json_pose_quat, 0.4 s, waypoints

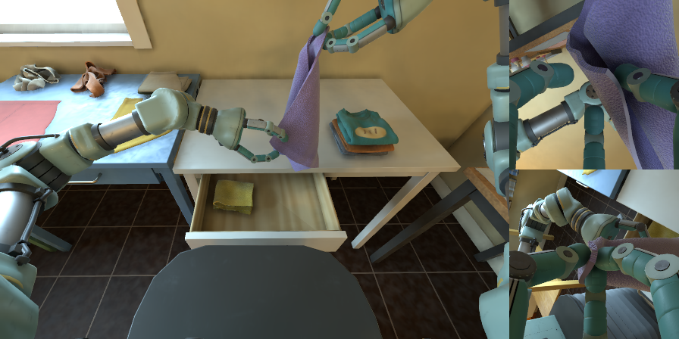R 509 -118 1180, 15 83 -53, -9 -52 -85, 2, tips 0 -12 144, 6 5 143, -6 5 143. L 469 -53 975, -4 -94 -34, 100 -1 -8, 38, tips 0 27 147, 24 -13 147, -23 -13 147. Base. Head 0 49. Camera 104 0 1295, 66 0 -75, 0 -100 0
{"right": {"position": [0.509, -0.118, 1.180], "rotation": [0.483, -0.871, 0.078, -0.044], "gripper": 0.002, "thumb": [0.000, -0.012, 0.144], "index": [0.006, 0.005, 0.143], "middle": [-0.006, 0.005, 0.143]}, "left": {"position": [0.469, -0.053, 0.975], "rotation": [0.380, 0.564, 0.593, -0.431], "gripper": 0.038, "thumb": [0.000, 0.027, 0.147], "index": [0.024, -0.013, 0.147], "middle": [-0.023, -0.013, 0.147]}, "base": [0.000, 0.000, 0.000], "head": [0.001, 0.850]}

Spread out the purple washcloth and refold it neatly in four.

{"right": {"gripper": 0.000, "thumb": [0.000, -0.003, 0.140], "index": [-0.002, -0.001, 0.138], "middle": [0.003, -0.001, 0.137]}, "left": {"gripper": 0.028, "thumb": [0.000, 0.025, 0.146], "index": [0.022, -0.013, 0.147], "middle": [-0.021, -0.012, 0.147]}, "head": [-0.001, 0.850]}
